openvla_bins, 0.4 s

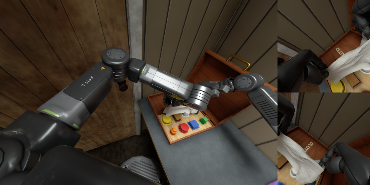R 347 23 580, -12 68 72, -43 -69 58, 0, tips 7 58 117, 21 41 122, 5 73 125, -12 52 120, -27 57 110. L 187 64 544, 0 65 76, 22 74 -63, 0, tips 16 -39 123, 21 -52 126, 5 -53 124, -13 -47 122, -28 -49 110. Base. Head 18 48. Camera 1428, -1 -66 -75

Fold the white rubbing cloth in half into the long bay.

122 125 151 128 128 128 0 128 128 128 128 128 128 128 128 128 128 129 128 128 128 128 122 125 151 128 128 128 0 128 128 128 128 128 128 128 128 128 128 128 128 128 128 128 128 128 128 128 128
